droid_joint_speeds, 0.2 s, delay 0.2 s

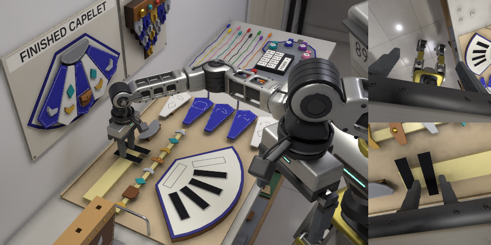R joints 65 77 -67 67 -94 87 -134, 411 -578 880, 0 0 -100, 83 55 0, 36. L joints 157 10 -129 63 -25 107 -141, 392 95 1300, 0 0 -100, 0 -100 0, 110. Torso joints 384. Base. Camera 729 391 1800, -37 -68 -63, -88 48 0

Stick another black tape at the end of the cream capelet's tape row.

[-0.12, -0.02, -0.03, -0.01, 0.03, -0.15, 0.00, 0.67, 0.00, 0.00, 0.00, 0.00, 0.00, 0.00, 0.00, 0.00, 0.000, 0.000, 0.000, 0.00]
